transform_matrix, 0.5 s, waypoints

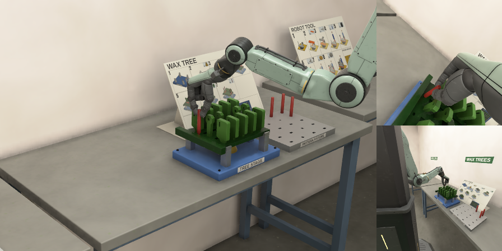R 516 -413 165, 3 -4 -100, 54 -84 5, 0, tips 19 41 148, 22 67 150, 8 54 76, -13 51 67. Base. Camera 1071 1332 863, -26 -89 -38, -96 28 2
matrix: 0.839 0.543 0.025 0.516 0.544 -0.838 -0.045 -0.413 -0.003 0.051 -0.999 0.165; gripper: 0.000; thumb: 0.019 0.041 0.148; index: 0.022 0.067 0.150; middle: 0.008 0.054 0.076; ring: -0.013 0.051 0.067
base: 0.000 0.000 0.000

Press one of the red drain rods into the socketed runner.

matrix: 0.844 0.536 0.025 0.515 0.537 -0.843 -0.045 -0.412 -0.003 0.052 -0.999 0.160; thumb: 0.021 0.050 0.146; index: 0.024 0.057 0.147; middle: 0.008 0.055 0.076; ring: -0.013 0.050 0.068
